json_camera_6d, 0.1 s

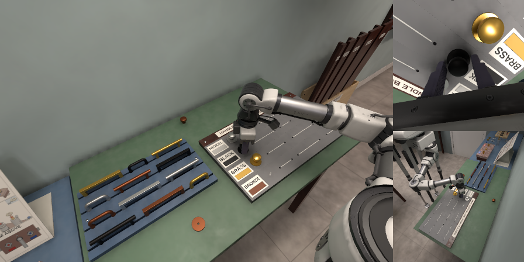R 181 55 718, 9 69 71, -13 72 -68, 43. Base. Camera 613, -8 -70 -71
{"arm": {"position": [0.181, 0.055, 0.718], "rotation": [0.988, 0.031, -0.153, -0.129, 0.718, -0.684], "gripper": 0.043}, "base": [0.000, 0.000, 0.000]}

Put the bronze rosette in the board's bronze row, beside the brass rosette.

{"arm": {"position": [0.180, 0.051, 0.715], "rotation": [0.988, 0.030, -0.153, -0.128, 0.719, -0.684], "gripper": 0.043}, "base": [0.000, 0.000, 0.000]}
